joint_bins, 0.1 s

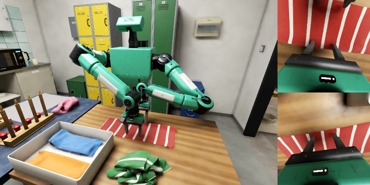R joints 104 -10 -124 80 -65 58 79, 523 147 35, -4 0 -100, 0 -100 0, 64. L joints 48 43 -71 139 47 -104 83, 391 150 35, 25 0 -97, -1 -100 0, 64. Torso joints 594. Base. Camera 1081 338 516, -89 -25 -38, -27 96 0

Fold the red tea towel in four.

126 128 128 127 126 128 128 149 127 128 127 127 126 130 127 148 127 128 128 128
